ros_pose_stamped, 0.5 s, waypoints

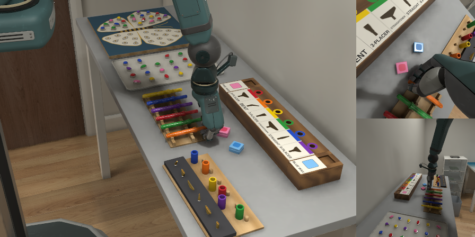R 501 -127 28, -4 59 -81, 11 -80 -59, 5, tips 15 37 124, 21 57 125, 4 58 125. Base. Camera 211 -1149 747, 17 82 -55, 98 -21 -1
pose: {position: {x: 0.5007, y: -0.1273, z: 0.0280}, orientation: {x: -0.949, y: -0.058, z: 0.004, w: 0.311}}
gripper: {position: 0.0055}
thumb: {thumb_x: 0.0153, thumb_y: 0.0370, thumb_z: 0.1240}
index: {index_x: 0.0213, index_y: 0.0570, index_z: 0.1253}
middle: {middle_x: 0.0040, middle_y: 0.0580, middle_z: 0.1252}
base: {forward: 0.0000, left: 0.0000, turn_left: 0.000}

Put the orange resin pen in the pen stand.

pose: {position: {x: 0.5071, y: -0.1256, z: 0.0692}, orientation: {x: -0.953, y: -0.060, z: -0.043, w: 0.294}}
gripper: {position: 0.0000}
thumb: {thumb_x: 0.0162, thumb_y: 0.0511, thumb_z: 0.1184}
index: {index_x: 0.0203, index_y: 0.0472, index_z: 0.1214}
middle: {middle_x: 0.0046, middle_y: 0.0516, middle_z: 0.1226}
